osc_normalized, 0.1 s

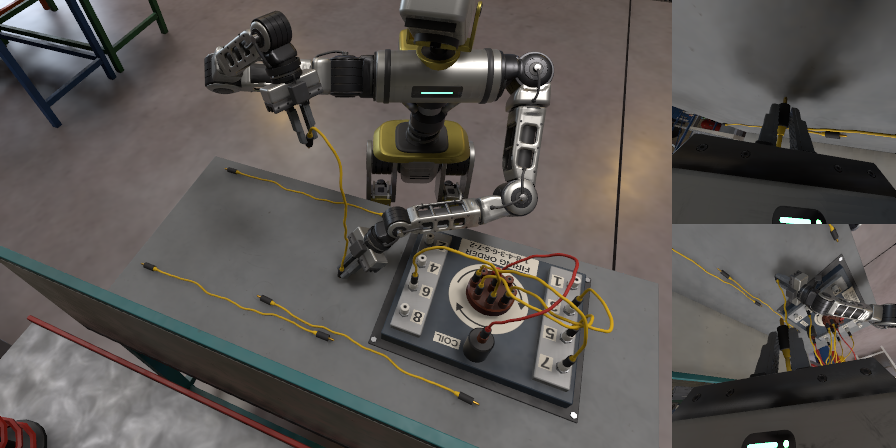R 307 -284 418, 34 27 -90, -62 78 -1, 15. L 408 -216 34, 24 -63 -74, 90 44 -8, 15. Base. Camera 985 -142 1033, -59 -9 -80, -7 100 -5

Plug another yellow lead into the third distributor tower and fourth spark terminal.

[0.000, 0.000, 0.000, 0.000, 0.000, 0.000, 1.00, 0.003, 0.001, 0.007, 0.000, 0.000, 0.000, 1.00, 0.000, 0.000, 0.000]
